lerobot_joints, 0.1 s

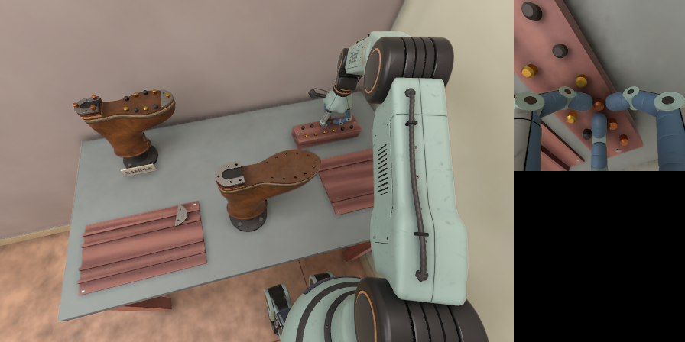R joints 20 57 65 4 51 37, 575 -222 40, 0 1 -100, 49 -87 -1, 18, tips 0 -17 133, 15 8 132, -15 8 133. Torso joints 270. Base. Head -14 60. Camera 38 194 747, 49 -12 -86, -24 -97 0
{"j1.pos": 20.3, "j2.pos": 57.2, "j3.pos": 65.0, "j4.pos": 4.4, "j5.pos": 50.7, "j6.pos": 37.5, "grip.pos": 13, "thumb_x.pos": 0.0, "thumb_y.pos": -17.4, "thumb_z.pos": 132.6, "index_x.pos": 14.9, "index_y.pos": 8.4, "index_z.pos": 132.4, "middle_x.pos": -14.7, "middle_y.pos": 8.2, "middle_z.pos": 132.8, "t1.pos": 269.8, "forward.pos": 0.0, "left.pos": 0.0, "turn_left.pos": 0.0, "pan.pos": -14.1, "tilt.pos": 59.8}

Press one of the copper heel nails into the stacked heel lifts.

{"j1.pos": 20.3, "j2.pos": 57.5, "j3.pos": 65.0, "j4.pos": 4.4, "j5.pos": 50.4, "j6.pos": 37.4, "grip.pos": 13, "thumb_x.pos": 0.0, "thumb_y.pos": -17.4, "thumb_z.pos": 132.6, "index_x.pos": 15.6, "index_y.pos": 8.4, "index_z.pos": 132.5, "middle_x.pos": -15.4, "middle_y.pos": 8.2, "middle_z.pos": 132.8, "t1.pos": 269.8, "forward.pos": -0.1, "left.pos": 0.0, "turn_left.pos": 0.0, "pan.pos": -14.1, "tilt.pos": 59.8}
